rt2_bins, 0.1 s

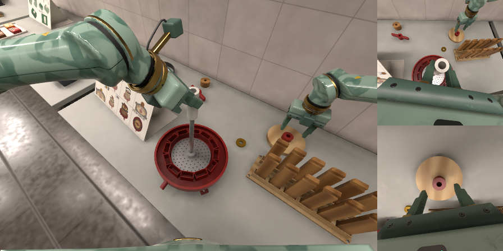R 488 -402 929, 0 0 -100, -49 -87 0, 67. L 407 -15 1169, 35 -57 -74, -85 -52 0, 26. Base. Head -1 52. Camera 119 -1 1436, 62 -1 -79, -1 -100 0

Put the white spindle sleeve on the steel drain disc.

0 128 128 128 128 128 128 100 129 127 126 128 128 128 218 128 128 128 128 128
